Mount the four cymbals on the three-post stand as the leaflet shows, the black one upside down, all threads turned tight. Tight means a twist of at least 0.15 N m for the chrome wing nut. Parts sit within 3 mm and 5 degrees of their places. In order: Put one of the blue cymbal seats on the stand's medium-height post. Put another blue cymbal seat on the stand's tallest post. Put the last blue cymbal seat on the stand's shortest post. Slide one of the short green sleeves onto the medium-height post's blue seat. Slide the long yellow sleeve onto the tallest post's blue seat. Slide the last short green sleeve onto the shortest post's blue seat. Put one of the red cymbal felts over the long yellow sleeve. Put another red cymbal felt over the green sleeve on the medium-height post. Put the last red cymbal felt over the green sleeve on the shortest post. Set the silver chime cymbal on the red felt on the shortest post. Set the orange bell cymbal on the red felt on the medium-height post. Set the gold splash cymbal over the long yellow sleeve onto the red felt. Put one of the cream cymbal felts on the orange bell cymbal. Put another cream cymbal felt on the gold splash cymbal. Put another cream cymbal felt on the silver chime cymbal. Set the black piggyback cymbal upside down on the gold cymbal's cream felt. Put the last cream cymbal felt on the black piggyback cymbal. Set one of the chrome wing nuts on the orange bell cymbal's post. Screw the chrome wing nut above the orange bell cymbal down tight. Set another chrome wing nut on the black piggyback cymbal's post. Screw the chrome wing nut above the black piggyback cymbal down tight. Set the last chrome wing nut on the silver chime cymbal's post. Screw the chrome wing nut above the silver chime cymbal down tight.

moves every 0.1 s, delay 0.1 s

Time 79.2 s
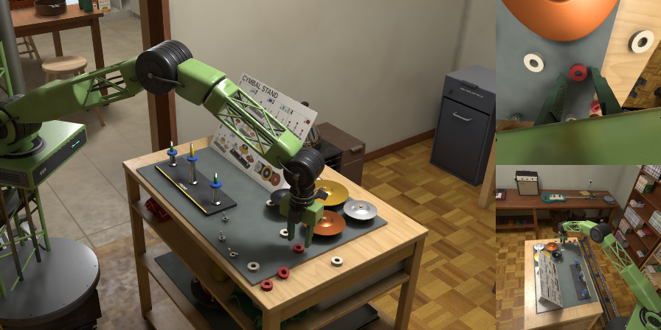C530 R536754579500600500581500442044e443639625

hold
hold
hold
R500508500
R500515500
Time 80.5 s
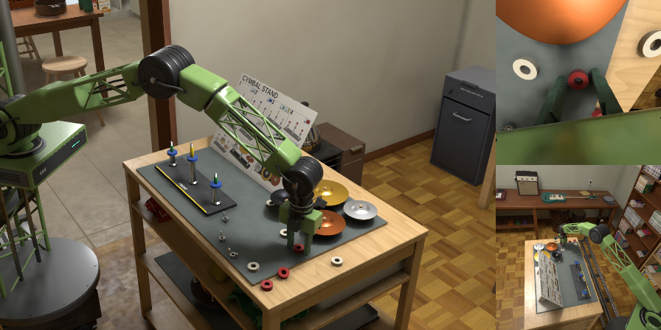C530 R536761579500600500581500442041e445643624

hold
hold
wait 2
R500500500500500500490
hold
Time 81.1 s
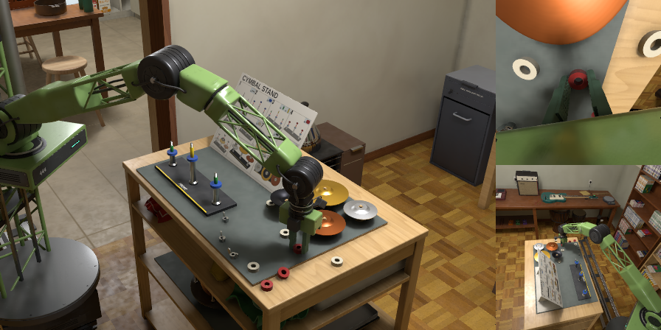C530 R536761579500600500581500442029e445643624

hold
hold
hold
R500490500
R497480503
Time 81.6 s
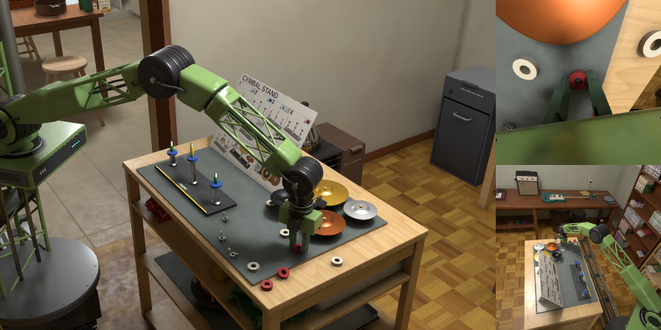C530 R536761579500600500581500442028e445643624

R486473515500499500500
R474472527500498500500
R465471536500498500500
R462475540500498501500
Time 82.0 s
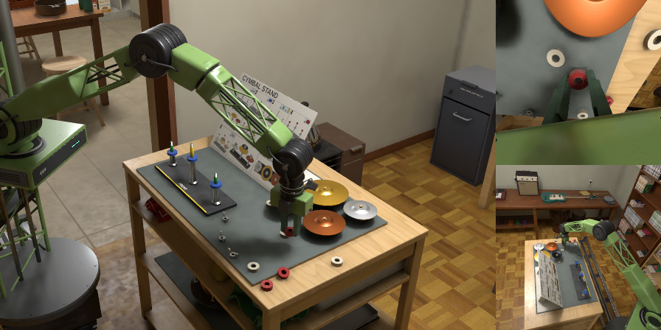C530 R526748589501600500583499444028e437623631

R461477542500497501500
R460477542501497501500
R459477542501498501500
R460478543500498501500
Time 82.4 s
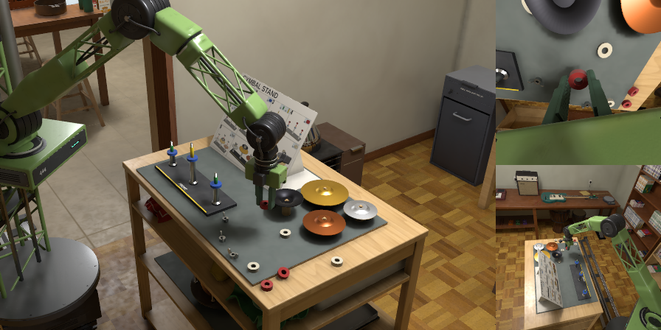C530 R508738608501600500585499447028e425601643

R460477542500497501500
R461476542501497501500
R461477542501498501500
R460478542500498501500
